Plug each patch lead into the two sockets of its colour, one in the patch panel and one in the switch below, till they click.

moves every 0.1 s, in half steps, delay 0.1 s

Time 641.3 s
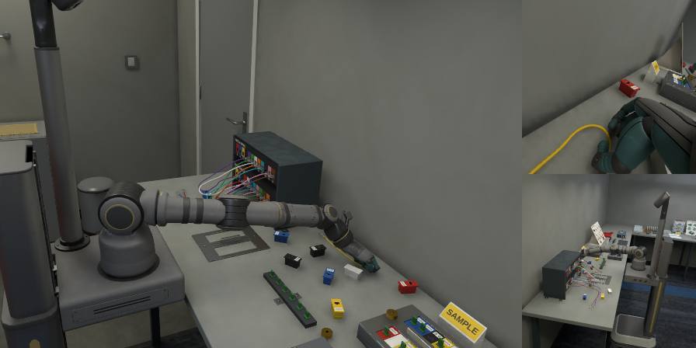C521 R591676519537588530563500422012t514522591i514556592m505537562e489617486

Ri500495500
Ri500495500
Rt500502500i501495500
Ri501495500
Rt500502500i501495500
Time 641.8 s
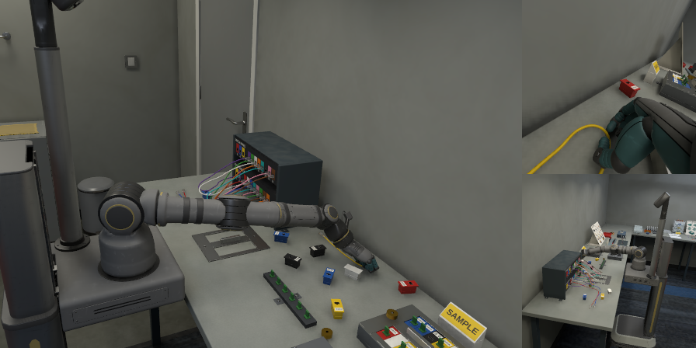C521 R591676519537588530563500422003t515527591i515549592m505537562e489617486

Rt499503500i500495500
Rt499504500i500495499
Rt499504500i500495499
Rt500504500i501495499
Rt500504500
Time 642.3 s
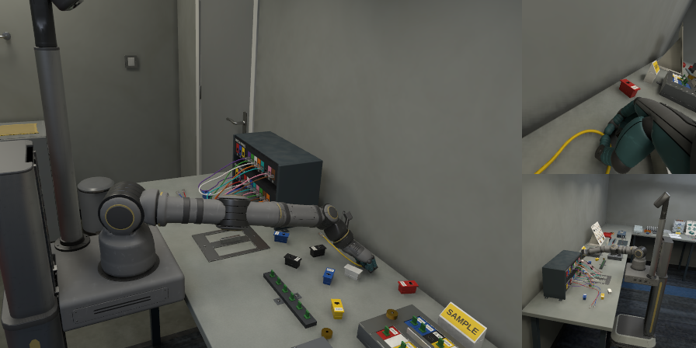C521 R591676519537588530563500422000t515530591i516543592m505537562e489617486

Rt500505500i501496498
Rt500500499i500498498
Rt500506497i501493495m500500499
Rt502512493i503488491m500500497
Rt503517490i504484487
